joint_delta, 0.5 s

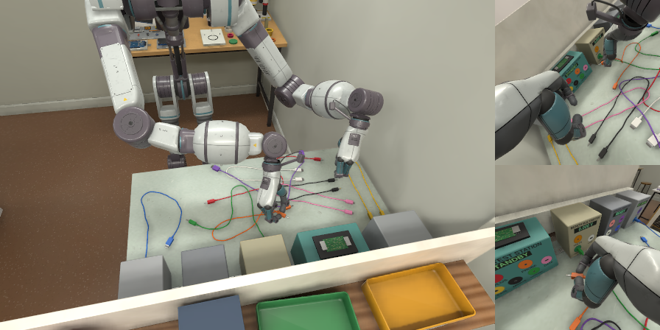R joints 73 -3 -85 76 20 -91 140, 710 282 77, 28 38 -88, 63 -77 -14, 0, tips 24 43 133, 27 70 136, 9 56 79. L joints 26 33 21 101 53 -92 -31, 612 515 158, -1 -1 -100, -90 43 1, 12, tips 24 -35 133, 26 -81 135, 9 -54 93. Torso joints 536. Base. Camera 1180 28 943, -63 17 -76, 21 98 4

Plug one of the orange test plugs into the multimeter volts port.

R511485515466542405655500t504521489i505480486m500500500 L500500500500500500500501t500501500i500500499m500500500 B500500500
